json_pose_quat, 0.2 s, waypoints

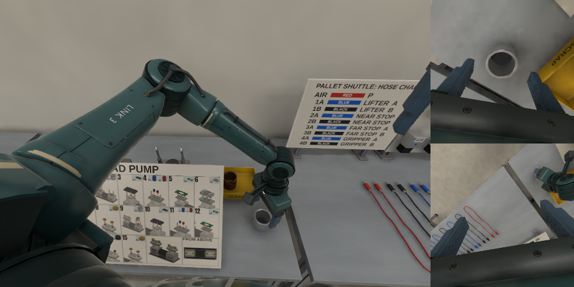R 394 -136 477, 0 0 -100, 0 100 0, 110. L 441 54 88, -1 1 -100, 65 76 0, 82. Base. Head 29 40. Camera 104 41 610, 67 37 -64, 48 -88 0
{"right": {"position": [0.394, -0.136, 0.477], "rotation": [0.000, 0.000, 1.000, -0.001], "gripper": 0.110}, "left": {"position": [0.441, 0.054, 0.088], "rotation": [0.003, -0.349, -0.937, -0.002], "gripper": 0.082}, "base": [0.000, 0.000, 0.000], "head": [0.498, 0.700]}

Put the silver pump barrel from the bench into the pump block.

{"right": {"position": [0.394, -0.137, 0.477]}, "left": {"position": [0.443, 0.049, 0.058], "gripper": 0.074}}
